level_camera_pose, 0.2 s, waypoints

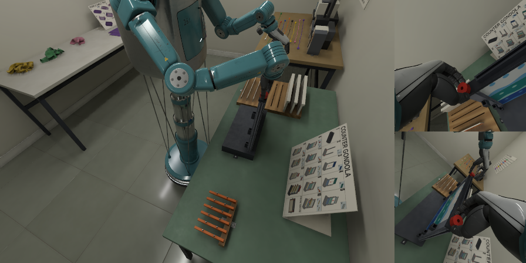R 250 451 608, 0 100 -1, 50 1 87, 23, tips 14 26 124, 25 63 126, 6 64 125. L 386 452 909, 0 100 1, -95 0 31, 23, tips 14 -28 125, 24 -67 125, 6 -65 125. Base. Camera 1600, -4 74 67, 100 5 0
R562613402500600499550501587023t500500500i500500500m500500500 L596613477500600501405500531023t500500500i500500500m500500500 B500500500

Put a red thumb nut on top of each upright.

R563613402499600500580500560008t504518495i498490497m500493497 L597613477500600500428500570008t502482495i498510497m500506498
